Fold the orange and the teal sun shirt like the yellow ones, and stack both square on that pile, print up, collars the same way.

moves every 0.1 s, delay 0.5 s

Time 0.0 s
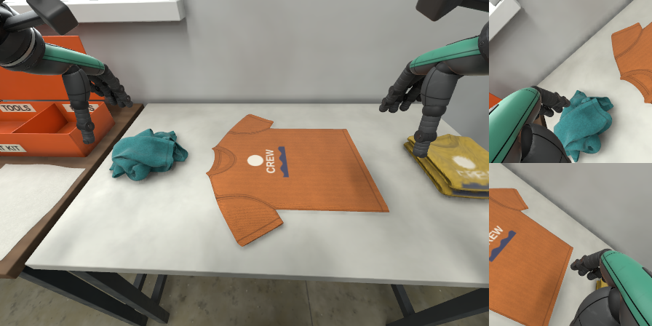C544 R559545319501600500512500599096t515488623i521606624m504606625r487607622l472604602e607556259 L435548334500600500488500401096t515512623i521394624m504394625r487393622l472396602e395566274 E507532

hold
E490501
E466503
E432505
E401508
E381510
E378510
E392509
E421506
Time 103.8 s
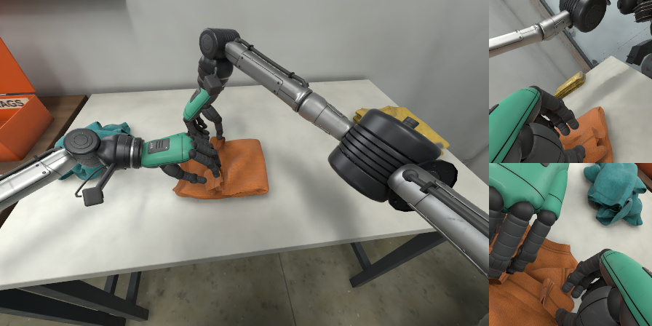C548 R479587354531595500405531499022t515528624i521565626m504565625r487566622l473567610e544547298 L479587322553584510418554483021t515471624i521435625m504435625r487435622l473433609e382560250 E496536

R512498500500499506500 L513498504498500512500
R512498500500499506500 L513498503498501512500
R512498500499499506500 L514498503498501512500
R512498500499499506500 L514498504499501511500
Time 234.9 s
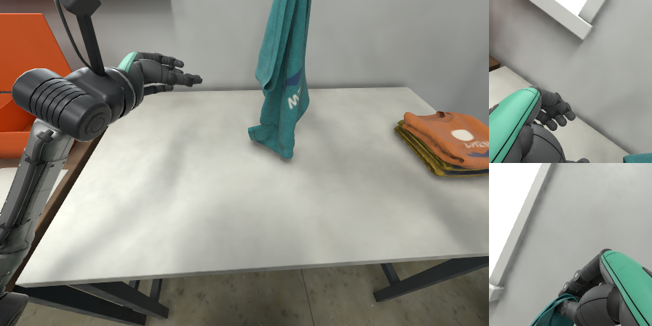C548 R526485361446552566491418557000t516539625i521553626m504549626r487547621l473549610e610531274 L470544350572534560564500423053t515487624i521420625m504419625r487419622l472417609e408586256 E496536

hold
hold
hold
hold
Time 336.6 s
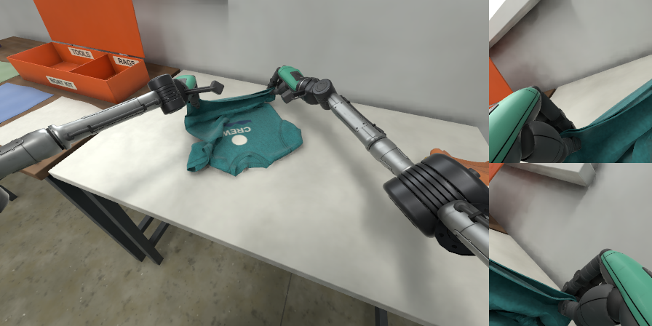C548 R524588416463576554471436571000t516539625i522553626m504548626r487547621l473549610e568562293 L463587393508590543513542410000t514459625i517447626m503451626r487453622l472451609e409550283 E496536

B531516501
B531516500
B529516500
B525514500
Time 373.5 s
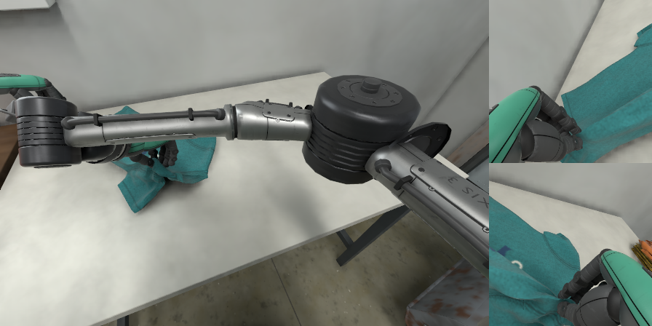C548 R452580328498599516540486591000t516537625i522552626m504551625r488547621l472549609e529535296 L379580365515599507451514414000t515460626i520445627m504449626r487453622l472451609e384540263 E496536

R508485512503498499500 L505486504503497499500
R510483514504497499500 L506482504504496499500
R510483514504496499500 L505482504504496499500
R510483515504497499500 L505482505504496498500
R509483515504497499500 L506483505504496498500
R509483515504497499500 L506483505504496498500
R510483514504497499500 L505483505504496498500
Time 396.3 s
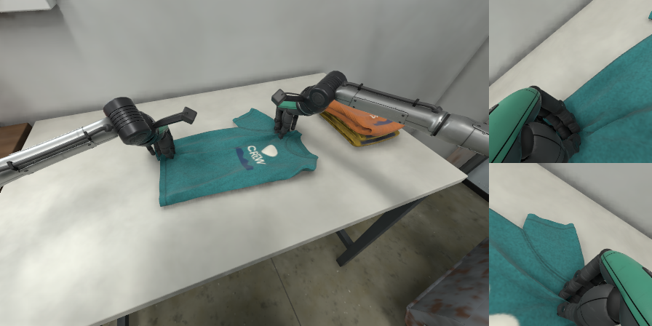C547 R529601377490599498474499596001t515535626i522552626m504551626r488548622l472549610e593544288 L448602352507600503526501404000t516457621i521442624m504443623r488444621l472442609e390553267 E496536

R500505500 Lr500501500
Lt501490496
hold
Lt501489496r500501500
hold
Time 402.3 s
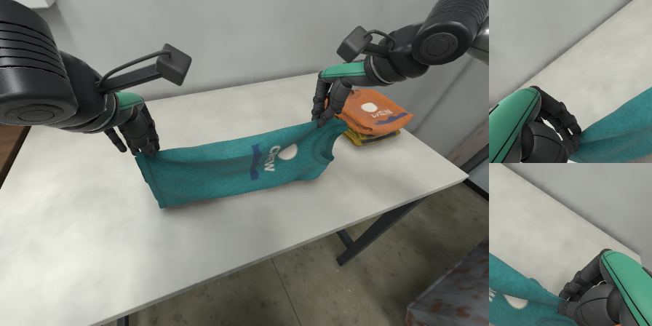C548 R540562341491600501471497596000t515538626i521553626m504552626r488548622l472549610e617530264 L458562316507600506529504404000t516456622i521444625m504445624r488449621l472447609e385541264 E496536

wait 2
R499502505 L498502505
R497505510499500499500 L497505510499500499500
R496506513 L496506512
R496506513499500499500 L496506513499500499500
R496506512499500500500 L496506512498500499500
R497506511498500500500 L497507511498500499500
R496509513498500499500 L496509513498500499500
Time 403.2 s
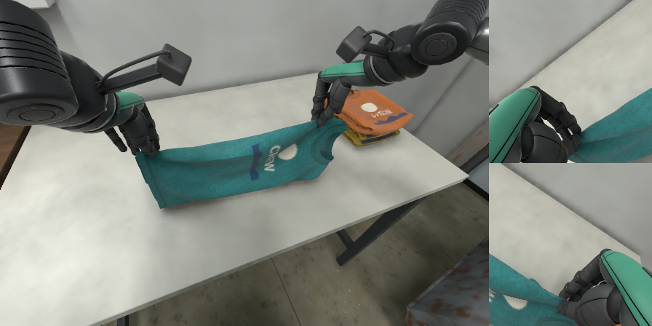C548 R539563342491600500471497596000t515538626i521553626m504552626r488548622l472549610e616531266 L458563318507600505528503404000t516456622i521444625m504445624r488449621l472447609e385541264 E496536

R495513515497500499500 L496512516497500499500
R495514516497500499500 L495514516497500499500
R495514517497501499500e488500514 L495515516497500499500
R495514516497500499500 L495514516497500499500e502502502
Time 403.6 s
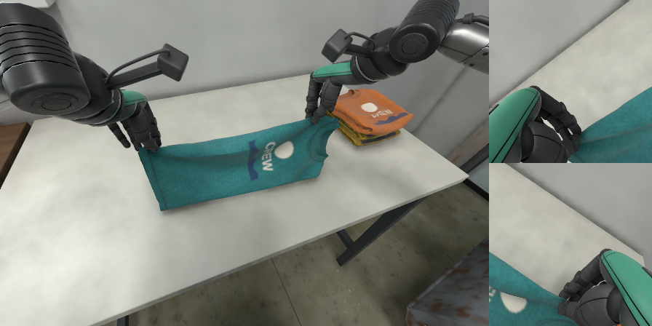C548 R538565348492600498471499596000t515538626i521553626m504552626r488548622l472549610e612531270 L456566323508600502529500404000t516456622i521444625m504445624r488449621l472447609e385542264 E496536

R495513516497500499500 L496514516497500499500
R495514515497500499500 L496513515497500499500
R495515515497500499500 L495514515497500498500
R495514516497500499500 L495514516497500498500
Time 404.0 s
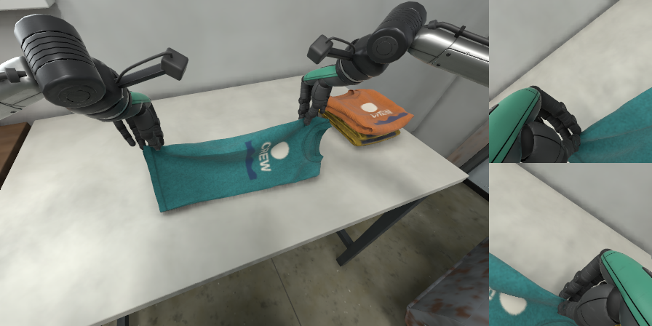C548 R536571354493600493471505596000t515538626i521553626m504552626r488548622l472549610e607532277 L455571329510600498528495404000t516456622i521444625m504445624r488449621l472447609e386545265 E496536

R496514516497500499500 L495515516497500499500
R496514515497500499500 L496514515497499499500
R496514514497501499500 L496513514497500499500
R496513514497501499500 L496512514497500499500
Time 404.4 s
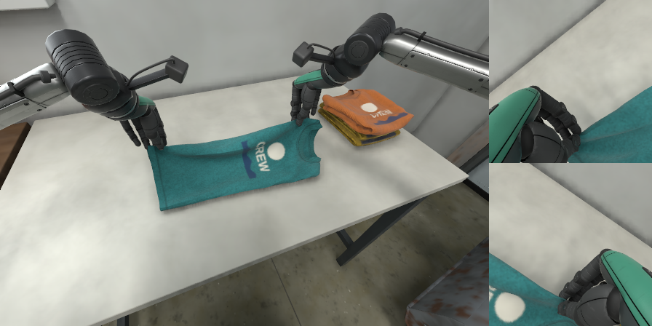C548 R534577361495599488471510595000t515538626i521553626m504552626r488548622l472549610e601534282 L453577336511599493528490405000t516456622i521444625m504445624r488449621l472447609e387546266 E496536

R496512514497500499500 L496512513497500499500
R496513513497500499500 L496513513498500499500
R496513513497500499500 L496513514498500499500
R496513514498500499500 L496513514497500499500
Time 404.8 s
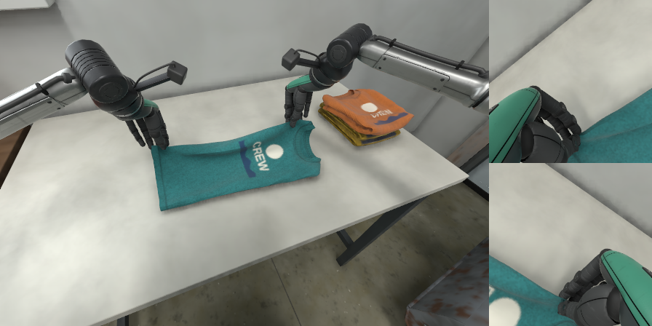C548 R532584367496598483471516595000t515538626i521553626m504552626r488548622l472549610e594536288 L451584343513598487528484405000t516456622i521444625m504445624r488449621l472447609e390548268 E496536

R495512514498500499500 L496512513497500499500
R496509511498500499500 L497509510498499500500
R498506507499500499500 L498505508499500500500
R499504506499500499500 L498503507499500500500
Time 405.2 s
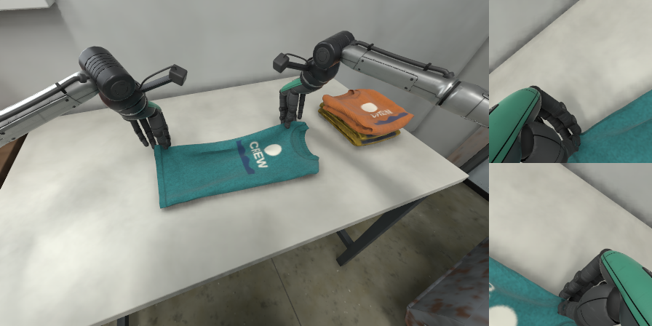C548 R530589373497597477472521594000t515538626i521553626m504552626r488548622l472549610e586538292 L449590349515597483528479406000t516456622i521444625m504445624r488449621l472447609e393550271 E496536

R498504506 L498503506
R497504507499500500500 L498504506499500499500
R498504507 L498504506
R499502504499500499500 L499502504
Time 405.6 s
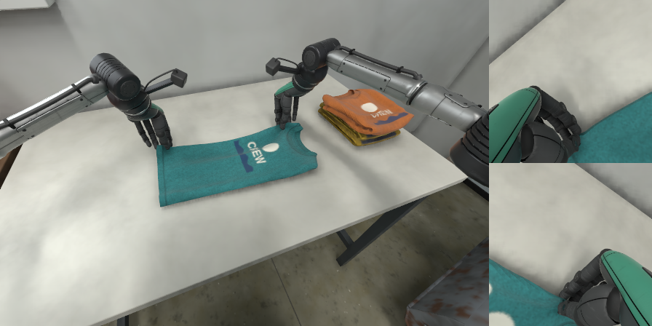C548 R529594378499596474472525593000t515538626i521553626m504552626r488548622l472549610e579539295 L448594354516596479528475407000t516456622i521444625m504445624r488449621l472447609e396551273 E496536

hold
hold
hold
L499500500499500500500
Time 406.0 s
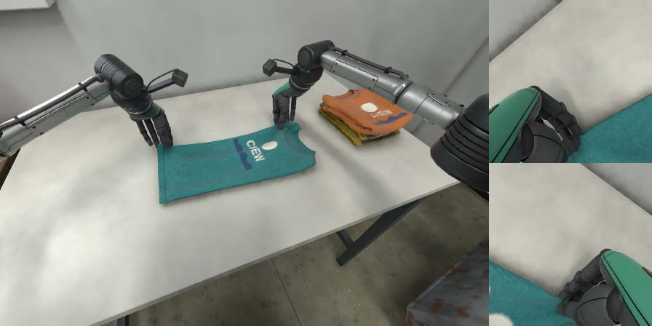C548 R528596381499596472472527592000t515538626i521553626m504552626r488548622l472549610e573540297 L447596357517596477527473408000t516456622i521444625m504445624r488449621l472447609e398551275 E496536

R499499501t501516494i500494497m500499498r499506501l499505501 L499500501t501496498i499503498m500499499r499495501l499495501
R499499502t500498498i501509501m500512500r500513501l498513501 L500499502t500511502i500492500m500490501r499488501l498487501
Rt500485499i500517500m500520501r500522500l500521500 L500498501t500521503i500485501m500484501r500483501l499482501
R499499501500500501500t500482499i500518499m500516499r500517500l501520499 L499498501t499522503i500484501m500485501r501488499l501485500
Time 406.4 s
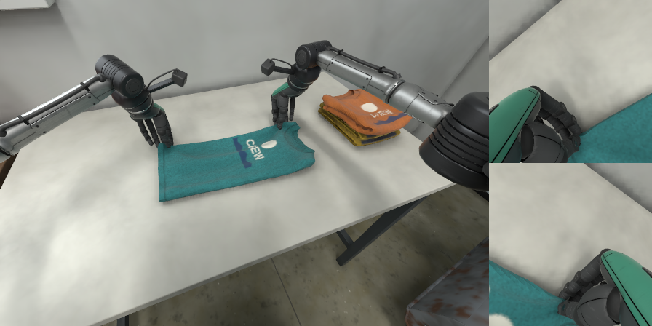C548 R528596382500596471472528592000t515538626i521553626m504552626r488548622l472549610e572540298 L447596358517596477527473408000t516456622i521444625m504445624r488449621l472447609e398551275 E496536

Rt500484500i500514499m500511499r501508499l502512499 Lr501491499
R500499501t500493500i500505499m500504499r500506499l501506499 L500499501t500505500i500496500r500494499l501495499
R500499501t500499500 L500499501
R499499501 L499499501
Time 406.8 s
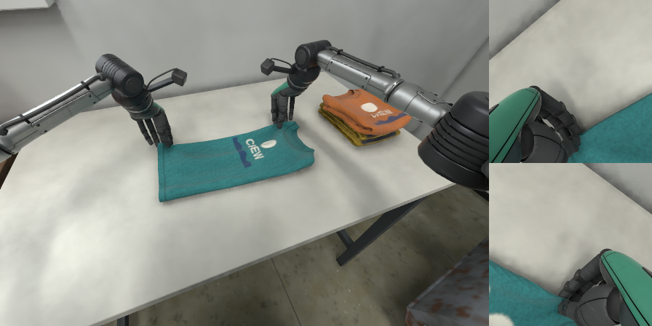C548 R528596382500596471472528592004t515539624i521557627m504558626r487556623l471557611e571540298 L447596358517596476527472408004t516460622i521441624m504440625r487441622l471439610e399551275 E496536

R500499501 L499499501
R500499501 L499499501500499501500
R499499501 L499499501e500495502
R499499501 L499499501
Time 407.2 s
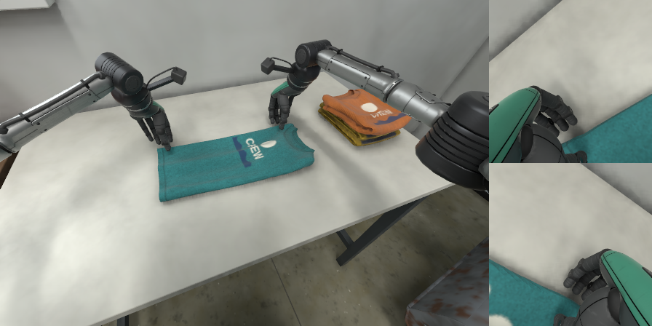C548 R528596383499596471472528592036t515521624i521573626m504572625r488570622l472574609e570540298 L446596359517596476527472408035t515478624i521428625m504428625r488429621l472427609e399551276 E496536

R500498501501500500500 L499498502
R499494502 L499495503501500500500
R499491504502500501500 L499491503
R499490504503500501500 L499489504502500501500
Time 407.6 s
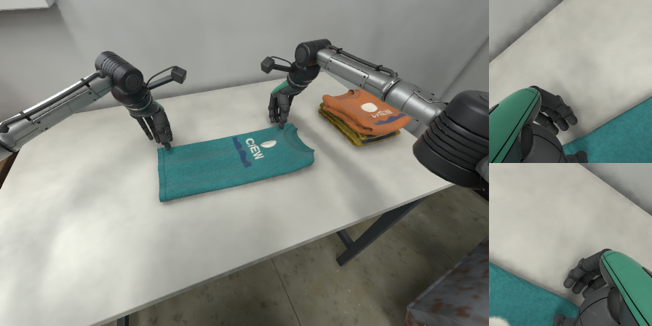C548 R527596383499596471472528592035t515522624i521572625m504572625r487573621l472574609e569540298 L446596359516596476528472408035t515478624i521428626m504428625r488427621l472425609e399550276 E496536

R499489504 L499489504503500501500
R499489504502500501500 L499489504
R498489503503500501500 L499489503502500501500
R501485499505500501500e515493497 L501486498505500501500
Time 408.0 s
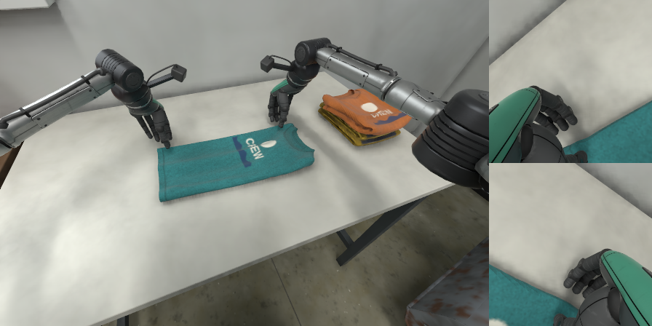C548 R527594384499596472472526592035t515522624i521572625m504572625r487573621l472574609e569539298 L446594360516596477528473408035t515478624i521428626m504428625r488427621l472425609e399549277 E496536

R502480493506500502500e527491493 L502481493507500502500
R504478489507501503500 L502478490507500502500
R504478489507500503500 L503478490507501502500
R503478490507500502500 L503478491507500502500
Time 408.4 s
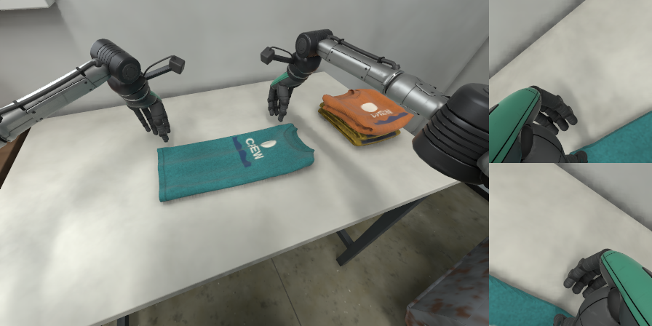C548 R526590386498597476472523593035t515522624i521572625m504572625r487573621l472574609e570538298 L445590362515597480528476407035t515478624i521428626m504428625r488427621l472425609e399548277 E496536

R502480491507500502500 L503480492507500502500
R501487494 L502488495
L500496498501500501500
L500500500
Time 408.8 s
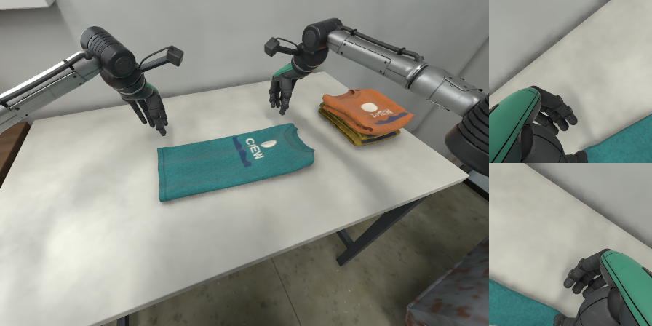C548 R527582384495599485472513595035t515522624i521572625m504572625r487573621l472574609e582534295 L446582360512599489529486405035t515478624i521428626m504428625r488427621l472425609e395546274 E496536

hold
hold
hold
R493500491500503500500t500497500i500503500m500503500r500503500l500503500 L499500499500507499500t500503500i500497500m500497500r500497500l500497500
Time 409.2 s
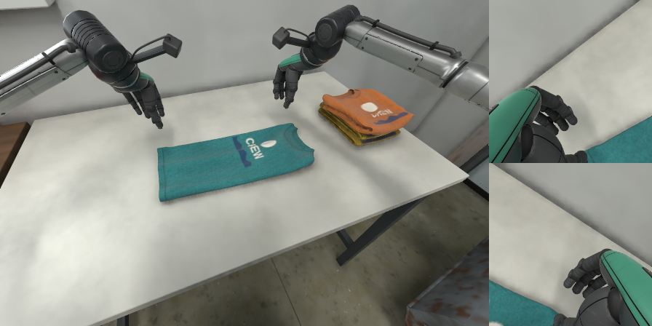C548 R528575381493600493472504596035t515522624i521572625m504572625r487573621l472574609e587533292 L446575357510599497529495404035t515478624i521428626m504428625r488427621l472425609e393545273 E496536

R485501482501506501500 L498501500500513499500
R482500479501507501500t500497500 L497501500500515499500t500503500
R482500478500506500500 L497500500500515498500
R483501479500506500500 L497500500500515498500
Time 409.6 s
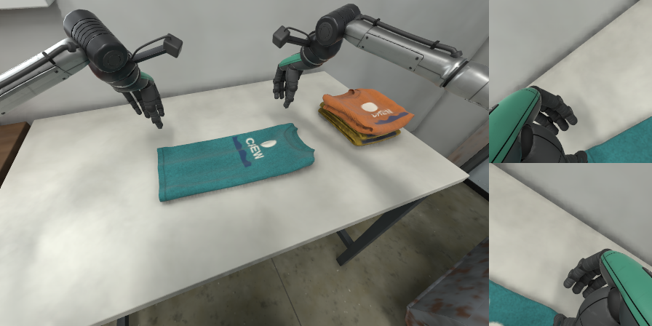C548 R528575381493599493472505596035t515522624i521572625m504572625r487573621l472574609e587533292 L447575357509600497529495404035t515478624i521428626m504428625r488427621l472425609e393544273 E496536

R483501479500507501500 L497501500500515499500e495497495
R482501479500507501500 L497501500500515499500
R482500479500506500500e497495502 L498500500500515498500
R482501479500506500500 L498501500500515498500
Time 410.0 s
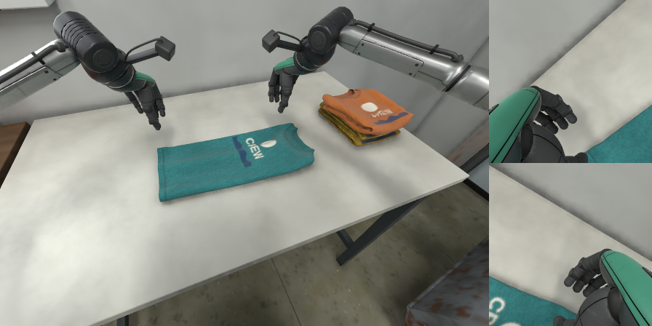C548 R522575374491599495479503598041t515519624i521575625m504575625r487576621l472577609e590533291 L446575357510599495511494401041t515481624i521425626m504425625r488425621l472423609e391545270 E496536

R482501479500507501500 L497501500500515499500
R482501479500507501500 L497500500500515499500
R482501478500506500500 L498500500500515498500
R482500478500506500500 L498500500500515498500
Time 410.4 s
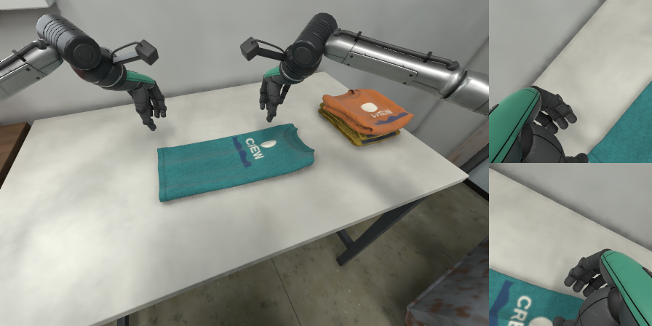C548 R514576366490599496489503599041t515519624i521575625m504575625r487576621l472577609e589532291 L445576358510599493488494401041t515481624i521425626m504425625r488424621l472423609e389545268 E496536

R482500479500507500500 L498501500501515499500
R482501479500507501500 L498501500500516499500
R482502479500507501500 L498501500500515499500
R480502482500507500500e482497507 L499502499500515499500
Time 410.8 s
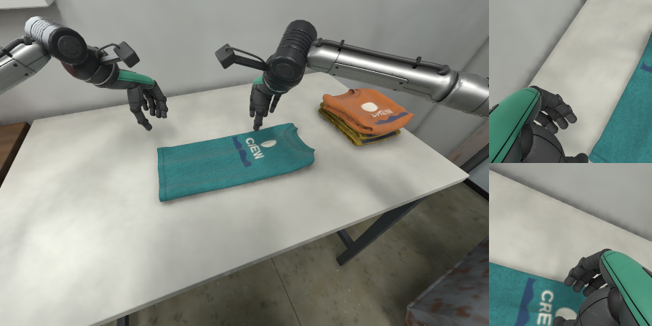C548 R506576357488599498500502600041t515519624i521575625m504575625r487576621l472577609e587532292 L443576357510599490466494406041t515481624i521425626m504425625r488424621l472423609e389545268 E496536

R477503484500508500500 L501504497500514499500
R476503485500509501500 L502504496500514498500
R477505485500510501500 L501504496500514499500
R477504486500510501500 L502503497500514499500
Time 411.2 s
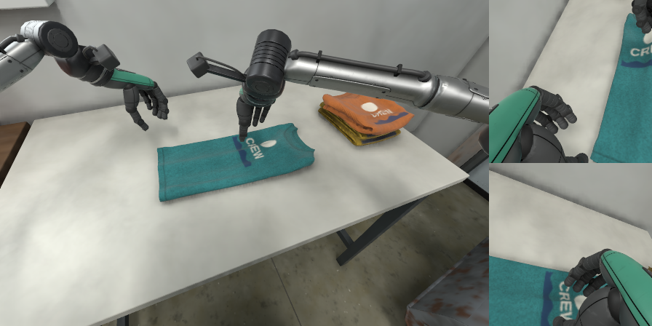C548 R498577348487599500510501599041t515519624i521575625m504575625r487576621l472577609e582533295 L443577358509599488445495417041t515481624i521425626m504425625r488424621l472423609e391546270 E496536

R477504485500509500500 L502504497500514499500
R477504485501509500500 L502504496500514499500
R476505485501509501500e470501503 L502504496500514499500
R477505485500509501500 L502504496500514499500
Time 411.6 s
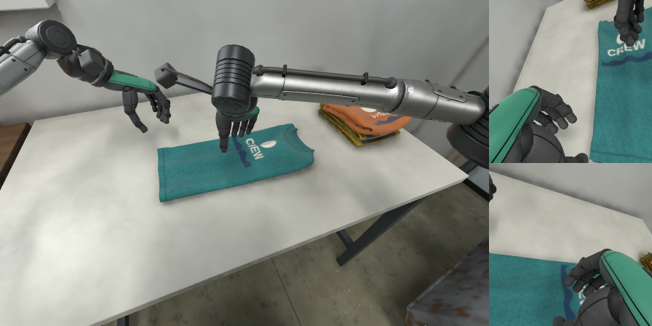C548 R488579341487599502523501597041t515519624i521575625m504575625r487576621l472577609e572533298 L443579356509599486428497431041t515481624i521425626m504425625r488424621l472423609e393548271 E496536

R477504485500509501500 L502503496500514499500
R476504485501509501500 L502503497500514499500
R476504486501509501500 L502504497500514499500
R477504485500510501500e468496496 L502504496500514499500
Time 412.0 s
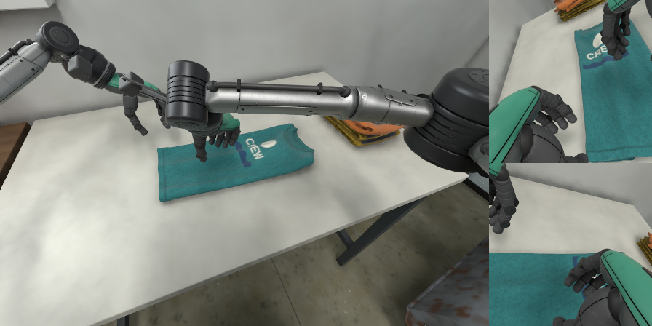C548 R478581335486599505537500593041t515519624i521575625m504575625r487576621l472577609e559534300 L444581355507599485415498447041t515481624i521425626m504425625r488424621l472423609e396549274 E496536

R478504486500509500500e470490496 L502503496500514499500
R487501491501505500500e481493497 L501502498e505496505
Re494499499 L500502499500503500500
R500499500 L500498500
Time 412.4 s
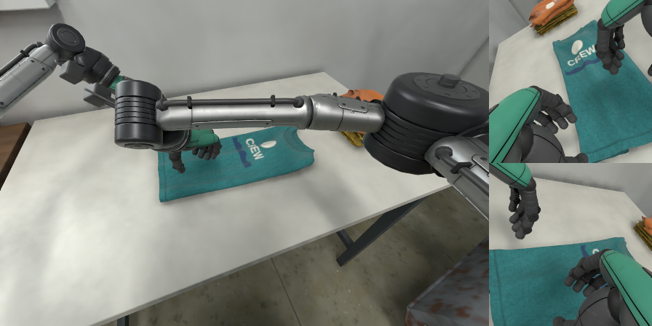C548 R467583329486599508549500587041t515519624i521575625m504575625r487576621l472577609e545537300 L444583353505599484406499467041t515481624i521425626m504425625r488424621l472423609e400549277 E496536

hold
B500499499
B502495489
B504487472
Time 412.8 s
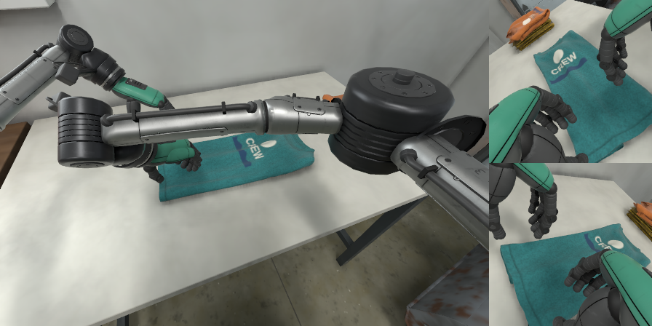C548 R460584324486598510558500581041t515519624i521575625m504575625r487576621l472577609e537534299 L445584352504598483402500481041t515481624i521425626m504425625r488424621l472423609e402548279 E496536

B506479456
B507474447
B507473446
B506477453
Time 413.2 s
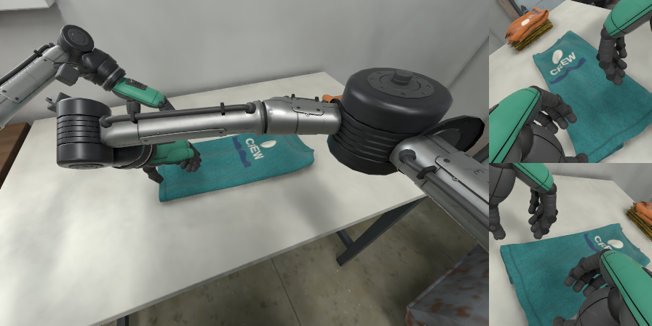C548 R460584324486598510558500582041t515519624i521575625m504575625r487576621l472577609e539534299 L445584352504599483402501482041t515481624i521425626m504425625r488424621l472423609e404548280 E496536

B504485468
B502494486
hold
hold
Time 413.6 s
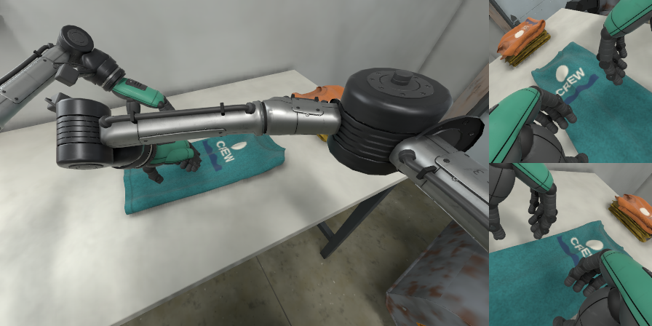C548 R460584324486598510558500582041t515519624i521575625m504575625r487576621l472577609e540534298 L445584352504598483402501482041t515481624i521425626m504425625r488424621l472423609e405548281 E496536

hold
hold
hold
hold
